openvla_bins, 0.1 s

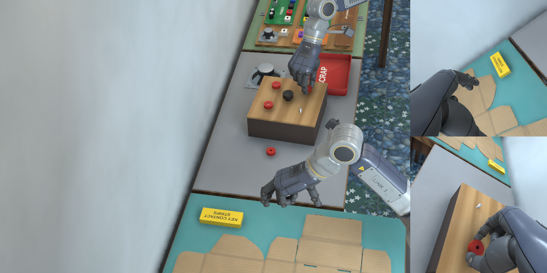R 308 -147 1882, 10 73 68, -55 61 -57, 10, tips 18 29 124, 16 64 125, 7 44 63, -10 41 57, -22 41 52. L 204 152 1475, 10 73 67, 98 4 -19, 96, tips 15 12 123, 23 -106 124, 6 -106 125, -10 -40 66, -21 -39 60. Base. Camera 1288, -10 -73 -67

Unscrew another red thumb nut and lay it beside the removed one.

129 128 127 124 98 100 0 128 128 128 128 129 128 128 128 128 128 129 128 127 129 127 128 128 128 128 128 128 255 128 128 128 128 128 128 128 128 128 128 128 128 128 128 128 128 128 128
